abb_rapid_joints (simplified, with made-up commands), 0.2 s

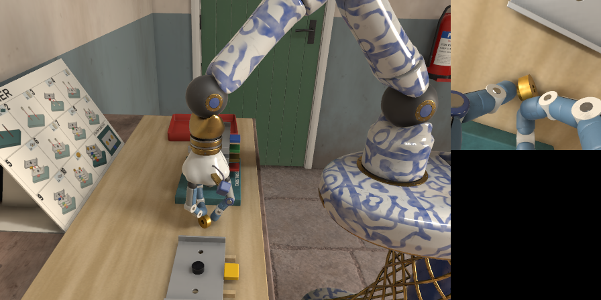R joints -16 33 7 103 -6 43 31, 497 169 42, 2 0 -100, 100 -9 2, 11, tips 0 -19 147, -1 4 136, -15 9 147. Torso joints 526. Base. Camera 440 758 487, 3 -89 -45, -100 -4 2
MoveAbsJ [-15.6,33.2,7.3,102.9,-6.1,43.3,31.2], v10, fine, tool0;
g_MoveTo 10.7;
Set_thumb [0.0,-18.5,146.9];
Set_index [-0.8,3.9,135.6];
Set_middle [-15.3,8.6,146.7];
Set_torso [526.4];
Set_base [0.0,0.0,0.0];

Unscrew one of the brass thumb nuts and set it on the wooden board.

MoveAbsJ [-15.8,33.4,7.3,102.6,-6.1,43.4,31.2], v20, fine, tool0;
g_MoveTo 37.2;
Set_thumb [0.0,-17.6,147.1];
Set_index [41.2,18.9,153.7];
Set_middle [-15.4,9.1,146.9];
Set_torso [525.2];
Set_base [0.1,0.1,0.0];
